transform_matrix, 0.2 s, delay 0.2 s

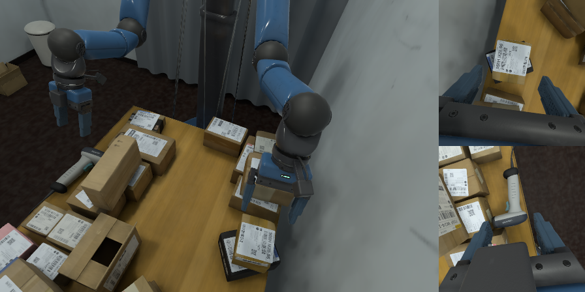R 666 -156 184, 34 -3 -94, -7 -100 0, 72. L 732 422 246, 36 4 -93, 11 -99 0, 94. Camera 992 348 712, -63 -14 -77, -34 94 11
right matrix: 0.937 -0.074 0.341 0.666 -0.069 -0.997 -0.026 -0.156 0.342 0.001 -0.940 0.184; gripper: 0.072
left matrix: 0.927 0.108 0.360 0.732 0.101 -0.994 0.037 0.422 0.362 0.002 -0.932 0.246; gripper: 0.094

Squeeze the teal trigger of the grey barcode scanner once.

right matrix: 0.937 -0.073 0.342 0.667 -0.068 -0.997 -0.025 -0.156 0.343 0.000 -0.939 0.184
left matrix: 0.928 0.108 0.358 0.732 0.101 -0.994 0.036 0.423 0.360 0.003 -0.933 0.249
